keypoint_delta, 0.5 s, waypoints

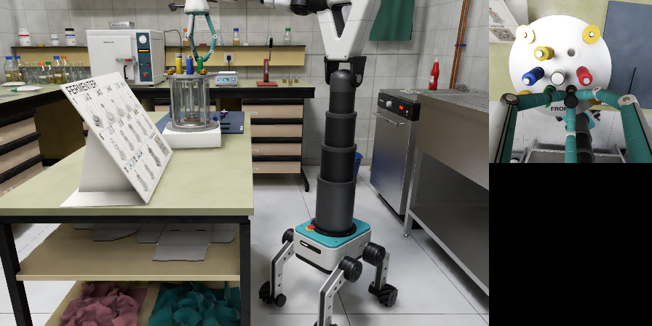R -157 40 1331, 2 100 0, 42 -1 91, 16, tips 0 -13 199, 12 8 199, -13 8 199. Base. Camera 1157, 0 30 95, 100 0 0

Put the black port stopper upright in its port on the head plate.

R500515501506500514494500487t500516495i478487490m522489491
